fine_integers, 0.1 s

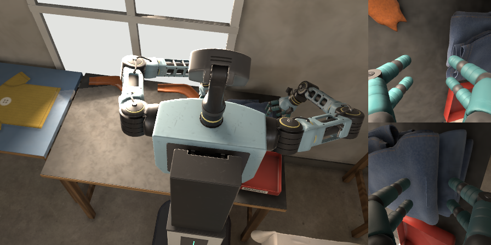R 467 -317 850, 0 45 -89, 0 -89 -45, 53, tips 19 -35 131, 19 34 131, -19 35 131, -19 -35 131. L 463 -17 897, 0 -28 -96, 0 -96 28, 52, tips 19 34 131, 19 -34 131, -19 -34 131, -19 34 131. Base. Camera -480 28 2048, 57 5 -82, 13 -99 2
46721,-31674,84964,-26730,4,7,5294,1861,-3464,13106,1857,3450,13124,-1857,3452,13076,-1857,-3452,13080,46341,-1731,89725,28537,-22,22,5152,1872,3390,13086,1857,-3382,13122,-1857,-3398,13108,-1857,3411,13100,0,0,0

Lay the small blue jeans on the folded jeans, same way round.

46745,-31219,84211,-26719,10,-1,5350,1861,-3444,13103,1857,3429,13123,-1857,3422,13076,-1857,-3440,13083,46344,-74,90096,29148,-9,6,5213,1872,3393,13083,1857,-3404,13102,-1857,-3407,13071,-1857,3402,13093,-8,15,1
